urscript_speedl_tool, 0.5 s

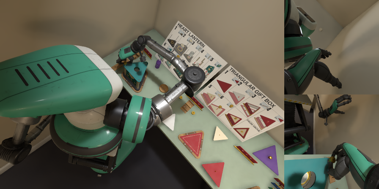R -29 799 546, -1 100 3, -99 -1 -13, 8, tips 18 30 107, 18 62 107, 7 44 64, -10 42 58, -22 41 52. L -416 705 424, -52 -54 66, -60 78 17, 96, tips 15 12 123, 21 -106 124, 4 -106 125, -13 -107 122, -28 -104 102. Base. Camera 945, 9 92 39, 99 -10 0

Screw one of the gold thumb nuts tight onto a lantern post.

speedl(in_tool([0.000, 0.000, 0.024, 0.00, 0.01, 0.00]), a=5) # right
rq_move(244) # right
set_thumb([0.000, 0.000, 0.000]) # right
set_index([0.000, 0.000, 0.000]) # right
set_middle([0.000, 0.000, 0.000]) # right
set_ring([0.000, 0.000, 0.000]) # right
set_little([0.000, 0.000, 0.000]) # right
speedl(in_tool([0.000, 0.000, 0.000, 0.00, 0.00, 0.00]), a=5) # left
rq_move(0) # left
set_thumb([0.000, 0.000, 0.000]) # left
set_index([0.000, 0.000, 0.000]) # left
set_middle([0.000, 0.000, 0.000]) # left
set_ring([0.000, 0.000, 0.000]) # left
set_little([0.000, 0.000, 0.000]) # left
set_base([0.000, 0.000, 0.000])
